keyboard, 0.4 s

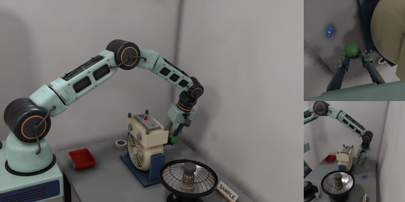R 124 749 1293, -25 96 15, -88 -16 -45, 31. Base. Camera 841, 3 40 92, 100 -7 0

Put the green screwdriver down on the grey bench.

> d3 f50 s23 i1 x2
